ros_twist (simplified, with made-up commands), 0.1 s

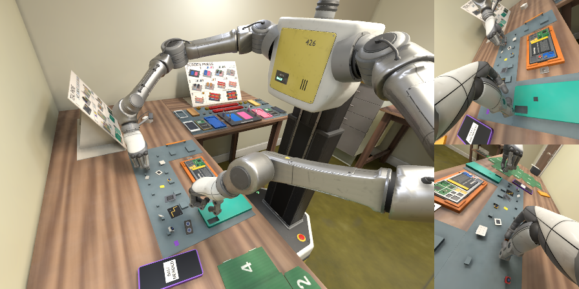R 645 -161 9, -14 4 -99, 12 99 2, 0, tips 18 40 122, 19 63 124, 7 47 75, -11 44 66. L 546 160 53, 0 0 -100, -50 87 0, 2, tips 17 -37 122, 19 -65 124, 7 -47 80, -11 -44 71. Base. Camera 744 495 528, -45 -71 -54, -86 50 7

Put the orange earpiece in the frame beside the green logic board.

right_twist: {linear: {x: -0.029, y: 0.007, z: 0.077}, angular: {x: 0.00, y: 0.00, z: 0.00}}
right_gripper: {position: 0.000}
right_thumb: {thumb_x: 0.000, thumb_y: 0.000, thumb_z: 0.000}
right_index: {index_x: 0.000, index_y: 0.000, index_z: 0.000}
right_middle: {middle_x: 0.000, middle_y: 0.000, middle_z: 0.000}
right_ring: {ring_x: 0.000, ring_y: 0.000, ring_z: 0.000}
left_twist: {linear: {x: 0.000, y: 0.000, z: 0.000}, angular: {x: 0.00, y: 0.00, z: 0.00}}
left_gripper: {position: 0.002}
left_thumb: {thumb_x: 0.000, thumb_y: 0.000, thumb_z: 0.000}
left_index: {index_x: 0.000, index_y: 0.000, index_z: 0.000}
left_middle: {middle_x: 0.000, middle_y: 0.000, middle_z: 0.000}
left_ring: {ring_x: 0.000, ring_y: 0.000, ring_z: 0.000}
cmd_vel: {linear: {x: 0.000, y: 0.000}, angular: {z: 0.00}}
